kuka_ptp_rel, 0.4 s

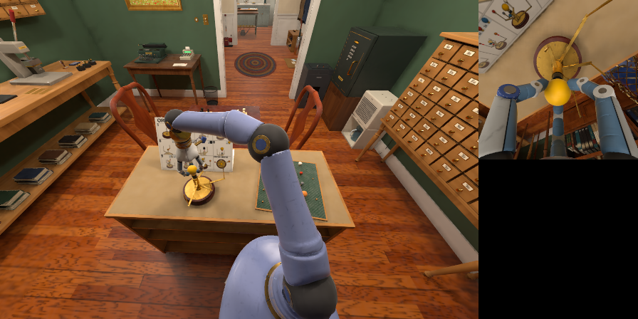R joints -17 48 51 72 -35 77 -138, 454 389 189, -1 1 -100, -92 -40 1, 35, tips 0 -26 146, 21 12 146, -23 13 146. Torso joints 517. Base. Camera 19 156 740, 68 4 -74, 6 -100 0

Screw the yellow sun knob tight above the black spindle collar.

PTP_REL {A1 -0.01, A2 0.20, A3 -0.10, A4 0.13, A5 -0.12, A6 -0.29, A7 0.03}
GRIP(20.2)
